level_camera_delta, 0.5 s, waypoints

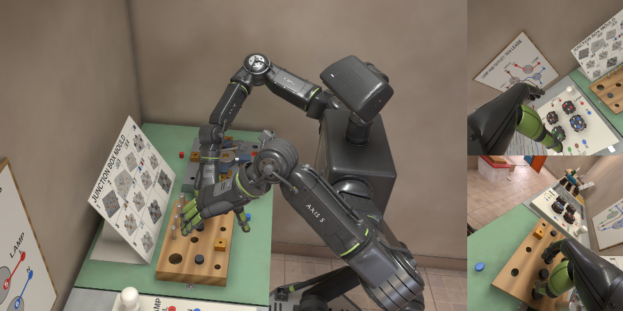R -36 1062 1055, 0 100 1, -8 1 -100, 48, tips 15 15 124, 23 78 126, 6 78 125, -10 40 66, -22 39 59. L -13 702 633, 0 100 0, 100 0 -10, 96, tips 15 12 123, 21 -106 124, 4 -106 125, -13 -107 122, -28 -104 102. Base. Camera 1173, 2 63 77, 100 -3 0

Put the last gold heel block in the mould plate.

R533514372500502501501t500500500i500500500m500500500r500500499l500500500 L500500500 B500500500
